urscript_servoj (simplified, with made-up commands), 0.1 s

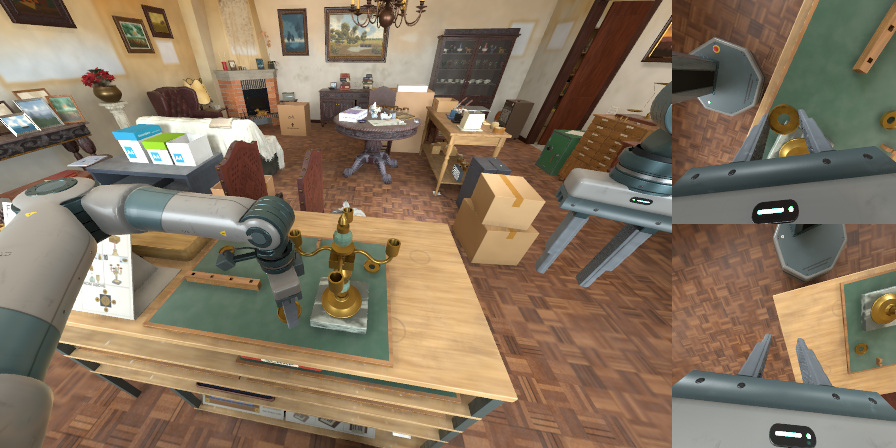R joints 140 69 -115 126 116 -98 84, 417 -378 1148, 0 0 -100, 49 87 0, 46. L joints 92 36 -91 133 -90 89 -145, 433 124 967, 1 0 -100, 89 46 1, 53. Torso joints 705. Base. Camera 142 2 1444, 80 3 -60, 4 -100 0
right: servoj([2.4365, 1.2078, -2.0152, 2.1978, 2.0204, -1.7087, 1.4611])
right: rq_move(163)
left: servoj([1.6004, 0.6255, -1.5843, 2.3237, -1.5665, 1.5577, -2.5354])
left: rq_move(150)
set_torso([0.705])
set_base([0.000, 0.000, 0.0000])

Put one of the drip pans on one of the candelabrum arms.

right: servoj([2.4397, 1.2069, -2.0138, 2.1952, 2.0241, -1.7115, 1.4603])
left: servoj([1.7152, 0.5828, -1.5092, 2.2986, -1.4022, 1.5959, -2.5654])
left: rq_move(160)
set_torso([0.703])
set_base([0.000, 0.000, 0.0002])
